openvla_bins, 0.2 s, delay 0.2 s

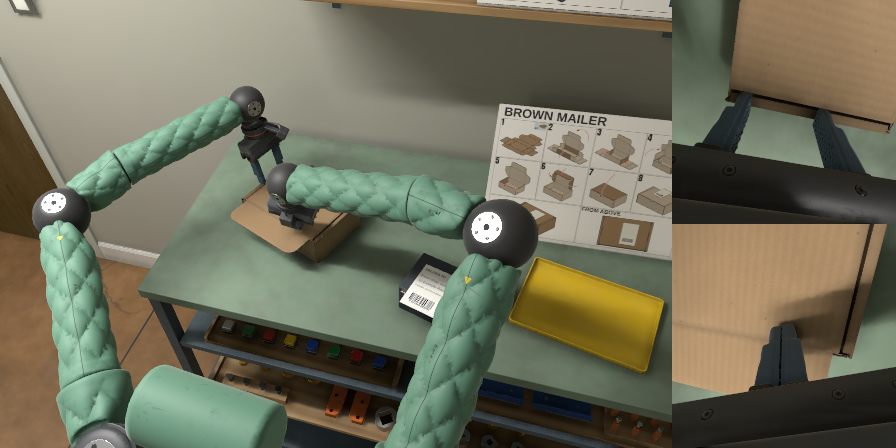R -93 0 1493, 6 42 91, 94 28 -19, 0. L -174 -140 1639, 22 75 62, -64 59 -49, 61. Base. Camera 2100, -7 -68 -73

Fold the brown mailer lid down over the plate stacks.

128 128 128 128 128 128 12 127 127 127 128 128 128 142 128 128 128
